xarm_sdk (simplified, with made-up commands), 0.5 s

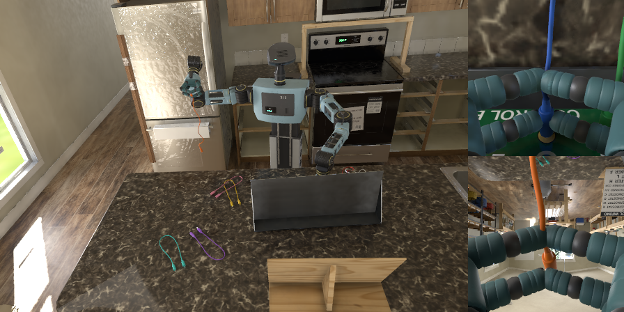R 478 -366 485, 79 22 -58, -26 96 0, 0, tips 19 -4 108, 19 5 108, -19 4 105, -19 -6 105. L 601 327 60, 1 1 -100, -32 95 0, 0, tips 19 3 106, 19 -6 109, -19 -10 107, -19 10 107. Base. Camera 1910 434 1146, -78 -32 -54, -33 94 -8
right.set_servo_cartesian([477.7, -365.7, 485.2, -180.0, 54.8, -164.7])
right.set_gripper_position(0)
right.move_thumb(18.6, -4.4, 107.5)
right.move_index(18.6, 5.4, 107.8)
right.move_middle(-18.6, 3.9, 104.8)
right.move_ring(-18.6, -5.7, 104.7)
left.set_servo_cartesian([600.5, 326.9, 59.6, 179.7, 0.5, -161.2])
left.set_gripper_position(0)
left.move_thumb(18.6, 2.9, 106.2)
left.move_index(18.6, -6.0, 109.4)
left.move_middle(-18.6, -9.5, 107.2)
left.move_ring(-18.6, 10.2, 106.8)
base.move(0.0, 0.0, 0.0)

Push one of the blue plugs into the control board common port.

right.set_servo_cartesian([478.1, -366.0, 485.1, -179.9, 54.7, -164.6])
right.set_gripper_position(4)
right.move_thumb(18.5, 7.6, 97.0)
right.move_index(18.6, -13.3, 90.1)
right.move_middle(-18.6, -9.2, 92.7)
right.move_ring(-18.6, 8.0, 92.6)
left.set_servo_cartesian([612.9, 331.4, 60.8, 179.7, 0.6, -161.2])
left.move_thumb(18.6, -8.1, 96.3)
left.move_index(18.6, 13.0, 88.6)
left.move_middle(-18.6, 8.4, 90.6)
left.move_ring(-18.6, -7.6, 91.5)
base.move(0.1, 0.0, 0.0)
